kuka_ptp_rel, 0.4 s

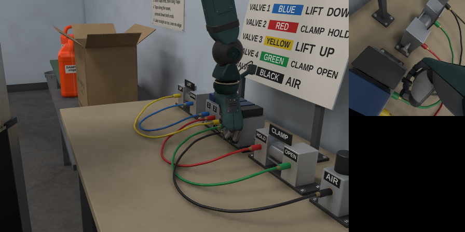R joints -19 82 83 14 91, 512 193 40, -18 58 -80, 26 -75 -60, 1, tips 17 35 105, 19 57 107, 6 45 63. Torso joints 935. Base. Camera 441 -747 406, -7 95 -32, 100 8 1

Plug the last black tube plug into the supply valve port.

PTP_REL {A1 0.09, A2 -0.44, A3 1.70, A4 -1.26, A5 -0.09}
GRIP(0.0)
SET_thumb({thumb_x 0.8, thumb_y -0.8, thumb_z 1.0})
